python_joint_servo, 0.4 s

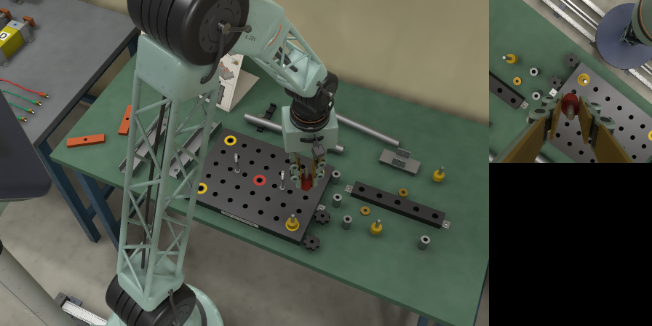R joints 36 15 133 -4 32 -44, 429 -306 222, -2 -3 -100, -19 98 -2, 29. Torso joints 92. Base. Camera -335 -282 1368, 57 10 -82, 12 -99 -4
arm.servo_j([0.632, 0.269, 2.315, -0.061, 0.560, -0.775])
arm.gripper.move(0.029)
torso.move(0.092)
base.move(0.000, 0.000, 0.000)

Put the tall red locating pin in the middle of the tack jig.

arm.servo_j([0.448, 0.314, 2.311, -0.004, 0.521, -0.640])
arm.gripper.move(0.018)
